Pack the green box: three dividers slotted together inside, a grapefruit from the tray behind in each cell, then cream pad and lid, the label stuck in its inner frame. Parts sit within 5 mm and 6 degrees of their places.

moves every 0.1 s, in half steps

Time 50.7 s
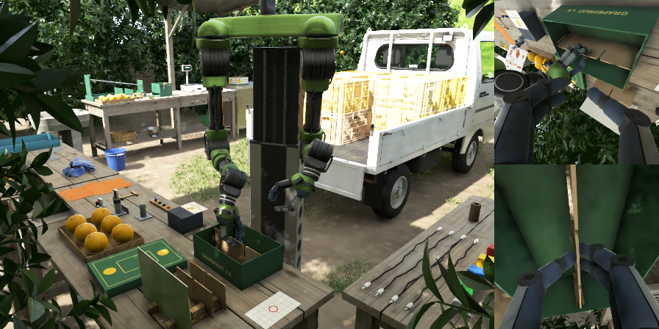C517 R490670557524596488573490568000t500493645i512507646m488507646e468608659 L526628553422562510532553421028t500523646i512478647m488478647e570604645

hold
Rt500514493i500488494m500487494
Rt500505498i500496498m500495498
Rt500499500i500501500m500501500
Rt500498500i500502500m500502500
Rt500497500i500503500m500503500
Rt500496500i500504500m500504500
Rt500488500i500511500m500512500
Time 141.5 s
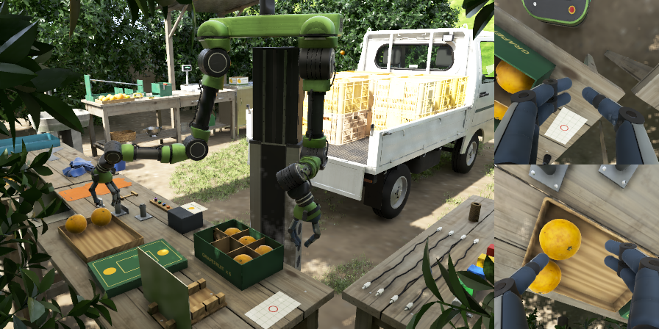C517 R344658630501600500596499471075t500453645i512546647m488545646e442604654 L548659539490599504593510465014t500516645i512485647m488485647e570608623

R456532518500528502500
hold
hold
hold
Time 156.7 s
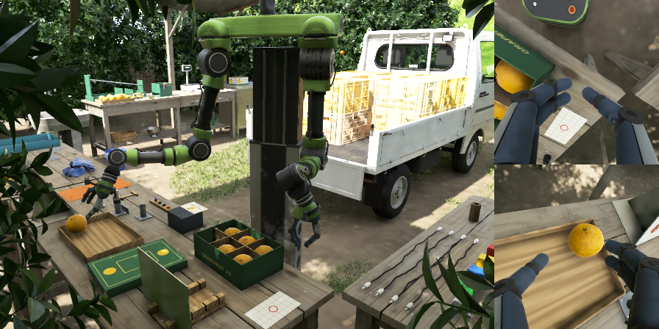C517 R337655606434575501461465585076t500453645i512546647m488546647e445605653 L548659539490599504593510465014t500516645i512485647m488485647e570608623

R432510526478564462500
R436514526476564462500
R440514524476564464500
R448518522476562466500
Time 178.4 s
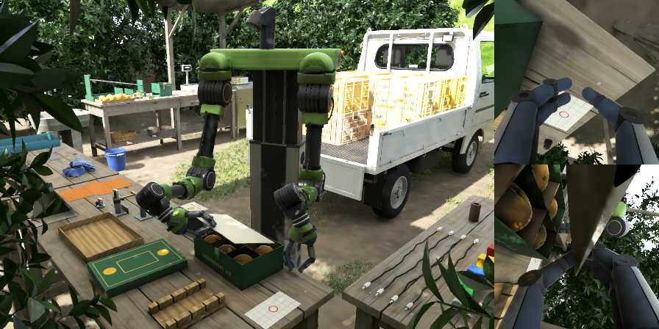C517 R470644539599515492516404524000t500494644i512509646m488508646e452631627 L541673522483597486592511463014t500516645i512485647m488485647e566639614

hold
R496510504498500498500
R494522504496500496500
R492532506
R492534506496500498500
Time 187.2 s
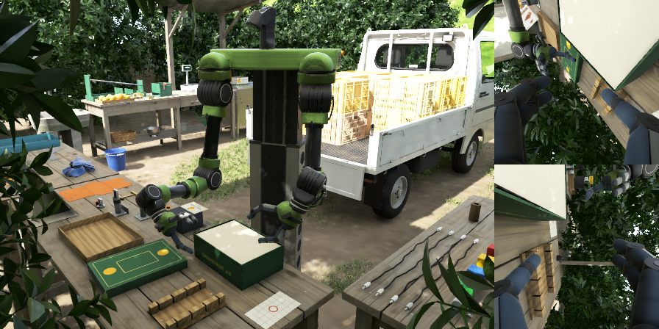C517 R450653542577508437508400497097t500442645i512556647m488556647e457638647 L507639528412545518535585460067t500542645i512458647m488459647e565638601

R442498526526562462500 L396496504554452532500
R442500526526562460500 L396500508556452530500
R442500524524562460500 L396502510560454526500
R444502524524562458500 L396506510562454522500
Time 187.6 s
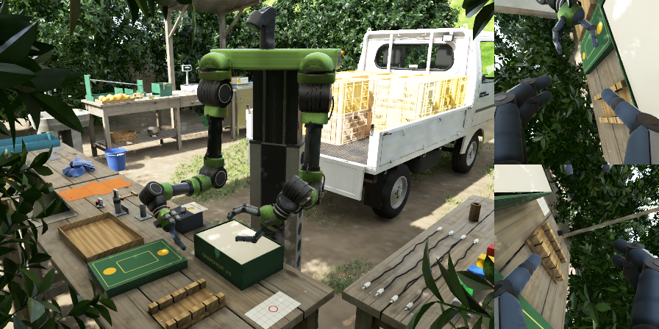C517 R440653545551505414482403484097t500442645i512556647m488556647e462639656 L489639529403526504526597499067t500542645i512458647m488459647e564638603

R444504524524560456500 L396508510564456518500
R444506524524560454500 L396510510566456514500
R442506524522558454500 L396512510566458512500
R442506524522558454500 L396514510568460508500
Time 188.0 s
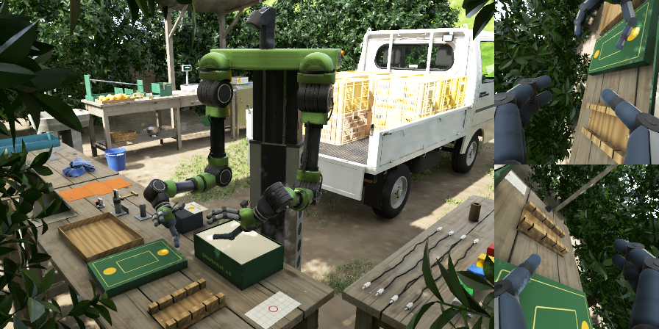C517 R430655548521508403452414482097t500442645i512556647m488556647e467640663 L472641530403519488513591540067t500542645i512458647m488459647e561638604

R444508524520556452500 L398518512568460506500
R444508522520556450500 L398522512570462502500
R444510522520556448500 L400524512570464500500
R444508520518556448500 L402526512572466498500
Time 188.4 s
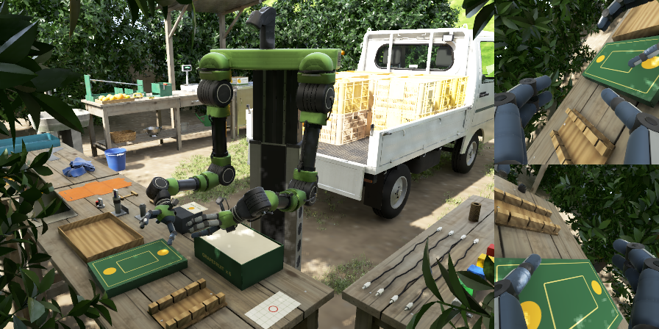C517 R419656552493518402426434493097t500442645i512556647m488556647e471639666 L455644531406525476499568573067t500542645i512458647m488459647e557637601

R444512520518556448500 L404528512572466496500
R444512520516554446500 L406532512572468492500
R444514520516552444500 L408534510572470490500
R444514520514552444500 L410540510572472488500
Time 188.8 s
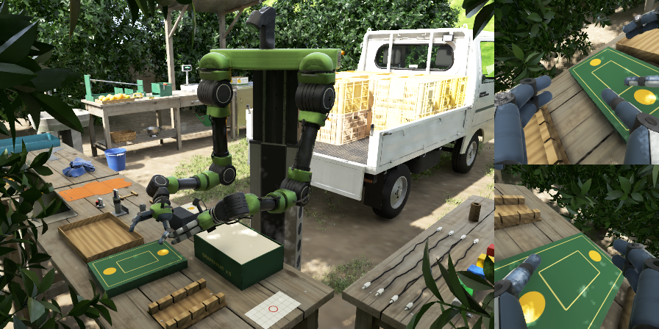C517 R409659555471533410410459514097t500442645i512556647m488556647e472639667 L439650533413540472486533593067t500542645i512458647m488459647e549635596

R444518518514552442500 L414546508572472486500
R446518518512550442500 L418552508572474484500
R448522516512550440500 L426560508572476482500
R450524516510548440500 L436568506568478482500
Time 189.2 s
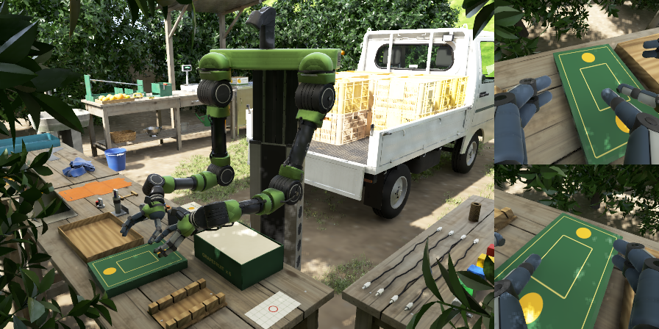C517 R400663558461551423408489538097t500442645i512556647m488556647e470639665 L425660534421558481473495596067t500542645i512458647m488459647e538630588

R452528514508546442500 L452570506558482484500
R458532514506544444500 L470566504544486486500
R468534512506538450500 L486550502530492490500
R480530508504530460500 L496528502
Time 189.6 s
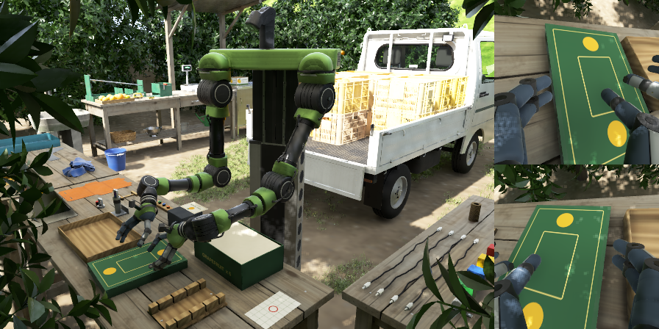C517 R393668560462565434419512558097t500442645i512556647m488556647e466640662 L420670534426567490465475590067t500542645i512458647m488459647e530624582

R492522506502520474500
R498512502
hold
hold
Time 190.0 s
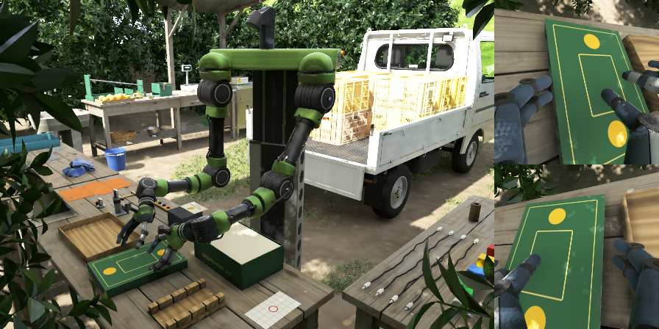C517 R392671561465570438426520565097t500442645i512556647m488556647e466640661 L419672535427568491464473589067t500542645i512458647m488459647e529624582

hold
hold
hold
R504498500
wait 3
R506516498502500498500 L502518500500498500500
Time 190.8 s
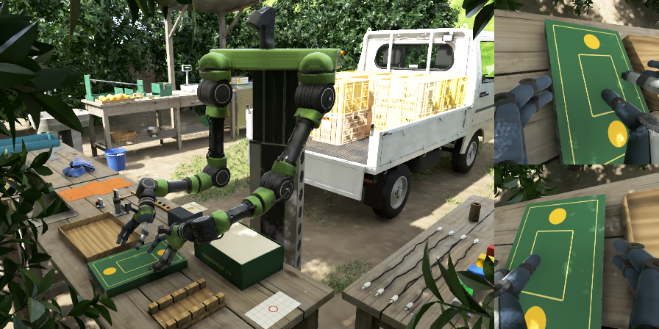C517 R392671560465570438426520565097t500442645i512556647m488556647e466640661 L419672534427568491464473589067t500542645i512458647m488459647e529624582

R510534494 L502536502
R512548492 L502548504
R510546492 L500544506
R508534492 L498534508
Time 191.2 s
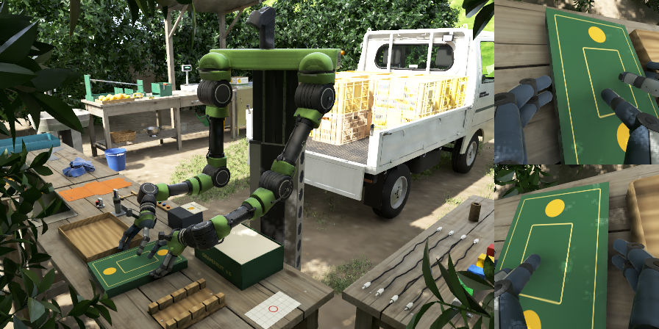C517 R393678559465571439427520565097t500442645i512556647m488556647e465640661 L419678535427568491463472589067t500542645i512458647m488459647e528623581

R510522492 L496522510
R510510490 L494510512
R512504490 L494502512
L496498510
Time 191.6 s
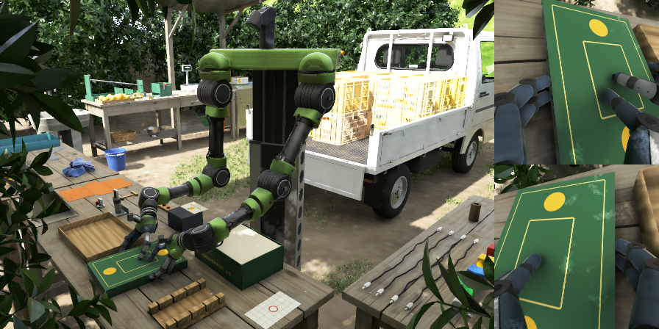C517 R394681558465571439427520565099t500442645i512558647m488558647e465639661 L418681536427568491463473589068t500542645i512457647m488458647e527622581

R506494496 L498494506
R504476498i500497500m500497500 L500476504
R506450496500498500500i500496500m500496500 L502452502500500502500i500503500
R510426488500494500500i500495500m500495500 L512426498500494502500m500504499
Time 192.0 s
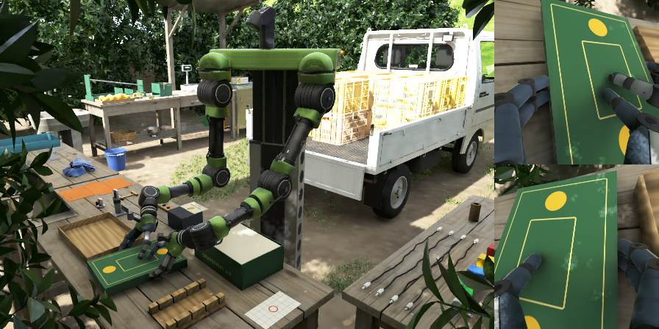C517 R394678557465571439427520565100t500442645i512560646m488560646e465640661 L418678536427568490463473589069t500542645i512456647m488456647e528623582

R520414478500486500500 L524414492500488502500i500504499
R530410458500476500500i500494501m500494501 L542410482500478500500i500505499m500505499
R540412442500468500500i500494501 L558414474500470500500i500505500m500505500
R546416428500464500500i500493501m500494501 L566416468500466500500i500506500m500506500
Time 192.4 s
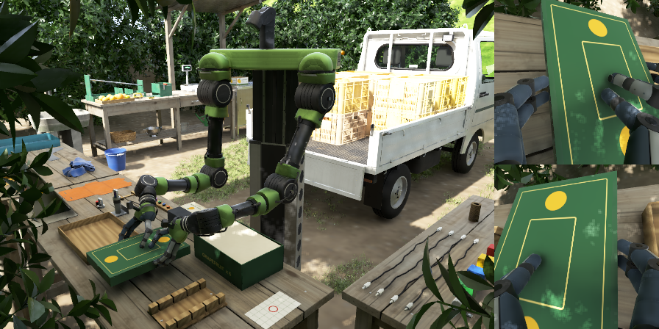C517 R398665552471571436420519557100t500442645i512559646m488559646e462639657 L423665533429568483454473584069t500542645i512456646m488456646e535628587

R552420424498460500500m500493501 L570420466500462502500
R554424422498460498500i500493501 L568422464500462502500i500506500
R556428422500458498500i500492501m500493501 L568428464500460502500m500506500
R554436422500460498500m500492501 L566438466500462502500i500507500m500507500
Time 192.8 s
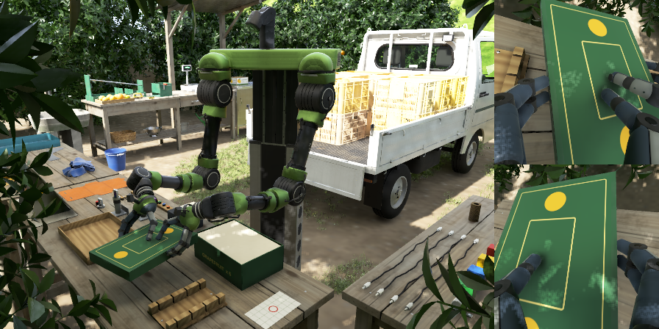C517 R406652539486571431410520539099t500442645i512559646m488559646e454637647 L435652527434568467436473572069t500542645i512457646m488457646e543633593

R556446422500460500500 L564448466500462502500m500507501
R556462422500460500500i500492501m500492501 L562462466500462502500i500507500
R558476420500458500500i500491501m500491501 L560474466500460502500i500507500m500507500
R560488420500458498500i500491502 L558488466500460500500i500507500
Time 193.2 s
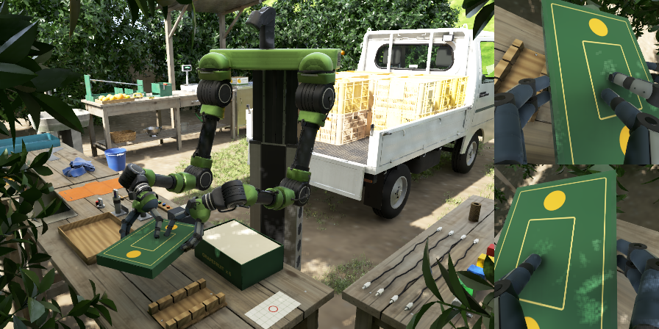C517 R413646528499571430404519521099t500442645i512558646m488558646e447633635 L444646521441568455424473559068t500542645i512457646m488457647e549635597

R560496420500458498500m500491501 L556496466500460500500i500507500m500507500
R562504420500460498500i500491502 L554504466500462500500
R562510420498460500500 L554508464500462502500m500508500
R564514422498460502500i500491501m500491501 L552512464498462502500i500508500
